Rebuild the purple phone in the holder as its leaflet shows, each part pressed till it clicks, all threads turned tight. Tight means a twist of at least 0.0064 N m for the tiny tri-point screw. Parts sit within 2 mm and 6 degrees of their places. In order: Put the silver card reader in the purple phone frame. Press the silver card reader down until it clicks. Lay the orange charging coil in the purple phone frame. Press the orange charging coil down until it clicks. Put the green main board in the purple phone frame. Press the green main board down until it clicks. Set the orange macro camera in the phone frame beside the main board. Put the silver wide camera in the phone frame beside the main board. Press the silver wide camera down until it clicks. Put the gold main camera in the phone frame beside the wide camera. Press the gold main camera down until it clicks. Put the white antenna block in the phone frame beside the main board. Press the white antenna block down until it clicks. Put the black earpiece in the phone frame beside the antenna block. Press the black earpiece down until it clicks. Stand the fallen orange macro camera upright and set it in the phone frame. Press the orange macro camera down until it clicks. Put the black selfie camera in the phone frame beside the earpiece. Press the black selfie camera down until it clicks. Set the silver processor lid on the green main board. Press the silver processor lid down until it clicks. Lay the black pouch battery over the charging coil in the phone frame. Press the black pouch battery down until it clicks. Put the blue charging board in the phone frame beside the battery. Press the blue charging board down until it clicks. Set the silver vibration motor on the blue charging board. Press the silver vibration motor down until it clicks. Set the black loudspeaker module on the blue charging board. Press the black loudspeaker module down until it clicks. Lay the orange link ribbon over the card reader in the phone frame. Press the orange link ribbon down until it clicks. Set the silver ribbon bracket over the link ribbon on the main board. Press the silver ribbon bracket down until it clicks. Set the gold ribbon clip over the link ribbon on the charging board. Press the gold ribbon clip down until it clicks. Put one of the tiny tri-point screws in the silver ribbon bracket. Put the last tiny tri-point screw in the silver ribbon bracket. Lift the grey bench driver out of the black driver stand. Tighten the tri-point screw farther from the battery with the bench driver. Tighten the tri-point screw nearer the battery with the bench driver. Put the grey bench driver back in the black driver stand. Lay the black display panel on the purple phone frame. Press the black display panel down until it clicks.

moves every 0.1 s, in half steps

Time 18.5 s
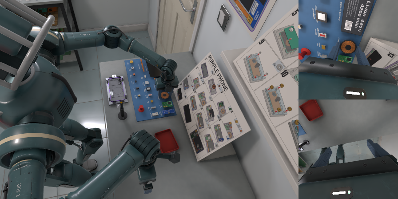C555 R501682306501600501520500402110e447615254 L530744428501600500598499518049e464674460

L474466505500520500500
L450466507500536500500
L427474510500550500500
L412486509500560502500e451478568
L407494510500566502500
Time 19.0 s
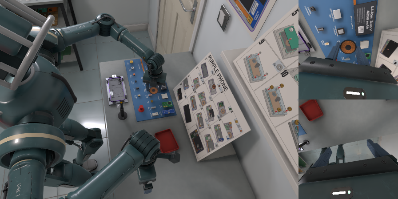C555 R501682306501600501520500402110e447615254 L513737430501600500597499475049e455669474

L405498510500568502500
L405500512500568502500
L405500512500568502500
L405502510500566502500
L407504510500568502500
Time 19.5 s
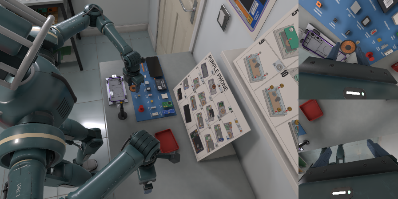C555 R501682306501600501520501402110e447615254 L487737434501600500562500422049e440667488

L409508512500566502500
L417514511500560502500
L428520508500550502500
L452524505500532502500
L476522503500516502500
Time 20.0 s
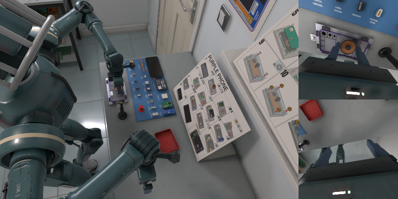C555 R500682306501600501520500402110e447615254 L468742436501600501522501402049e427667495

L492514501
L498508500500502500500
hold
L500502500
hold
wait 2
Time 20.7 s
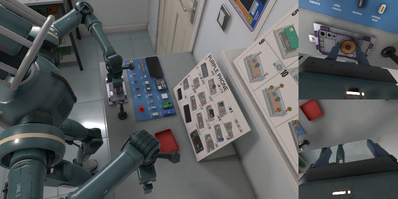C555 R501682306501600501520500402110e447615254 L468744436501600501520501402049e427668495

L500508500
L500516502
L500514502
L500508500
hold
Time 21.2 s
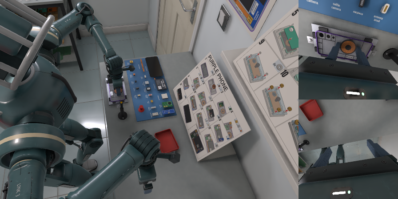C555 R501682306501600501520500402110e447615254 L468746436501600501520501402049e427669495

L500502500500498500505
hold
L500502500500500500500
hold
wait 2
L500494498
